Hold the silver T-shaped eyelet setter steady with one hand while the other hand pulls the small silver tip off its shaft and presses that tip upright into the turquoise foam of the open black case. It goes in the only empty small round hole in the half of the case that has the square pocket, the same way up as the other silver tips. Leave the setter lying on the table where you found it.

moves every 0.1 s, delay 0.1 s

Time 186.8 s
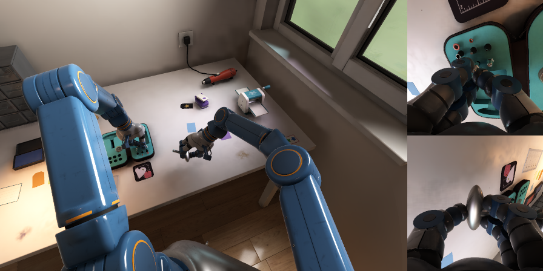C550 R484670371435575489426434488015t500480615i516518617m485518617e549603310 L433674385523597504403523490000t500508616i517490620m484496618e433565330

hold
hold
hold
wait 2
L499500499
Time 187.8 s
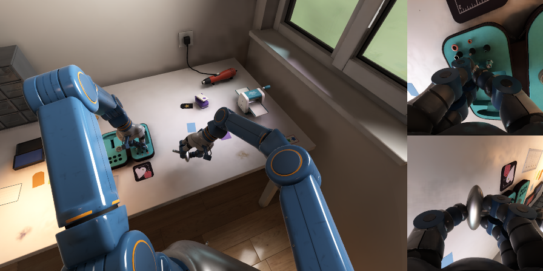C550 R484670371435575489426434488015t500480615i516518617m485518617e549603310 L433674385523597504403523490000t500508616i517490621m484496618e432565331

L500501499
hold
hold
L500500500
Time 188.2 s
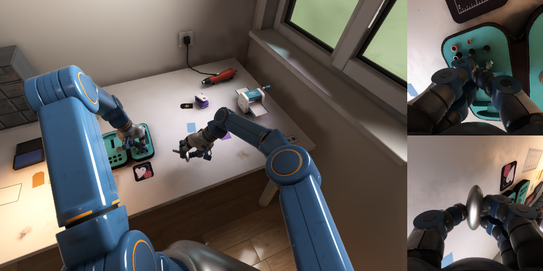C550 R484670371435575489426434488015t500480615i516518617m485517617e549603310 L433675385523597504403523490000t500508616i517490621m484496618e432566331

hold
hold
hold
hold
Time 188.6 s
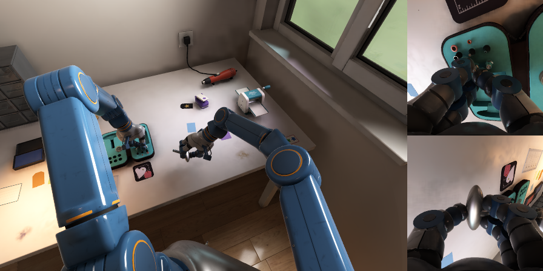C550 R484670371435575489426434488015t500480615i516518617m485517617e549603310 L433675385523597504403523490000t500508616i517490621m484496618e432566331

hold
hold
hold
hold
